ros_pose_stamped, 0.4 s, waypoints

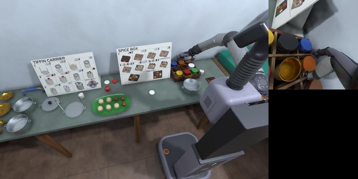R 618 -89 72, 0 0 -100, 76 65 0, 46, tips 12 9 105, 20 68 105, 5 67 105, -8 34 55. Base. Camera -263 485 916, 62 -10 -78, -19 -98 -2
pose: {position: {x: 0.6182, y: -0.0893, z: 0.0720}, orientation: {x: 0.416, y: 0.909, z: -0.002, w: 0.001}}
gripper: {position: 0.0463}
thumb: {thumb_x: 0.0123, thumb_y: 0.0090, thumb_z: 0.1045}
index: {index_x: 0.0198, index_y: 0.0682, index_z: 0.1054}
middle: {middle_x: 0.0051, middle_y: 0.0675, middle_z: 0.1050}
ring: {ring_x: -0.0084, ring_y: 0.0339, ring_z: 0.0548}
base: {forward: 0.0000, left: 0.0000, turn_left: 0.000}

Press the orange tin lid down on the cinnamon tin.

pose: {position: {x: 0.6182, y: -0.0893, z: 0.0720}, orientation: {x: 0.416, y: 0.909, z: -0.002, w: 0.002}}
gripper: {position: 0.0300}
thumb: {thumb_x: 0.0136, thumb_y: 0.0250, thumb_z: 0.1024}
index: {index_x: 0.0197, index_y: 0.0603, index_z: 0.1041}
middle: {middle_x: 0.0052, middle_y: 0.0590, middle_z: 0.1039}
ring: {ring_x: -0.0084, ring_y: 0.0340, ring_z: 0.0497}
base: {forward: 0.0000, left: -0.0004, turn_left: 0.000}
